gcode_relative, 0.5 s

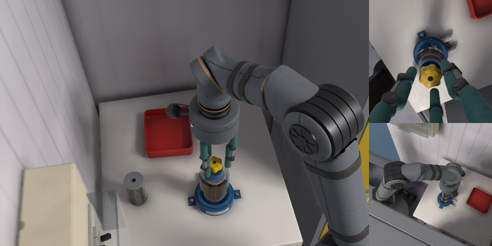R 505 217 173, 0 0 -100, 96 29 0, 46. Camera -72 317 1089, 61 -4 -79, -14 -99 -5

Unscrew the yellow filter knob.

G91 G1 X0.4 Y0.4 Z-0.1 A-0.1 B0.0 C-22.5 S0.9
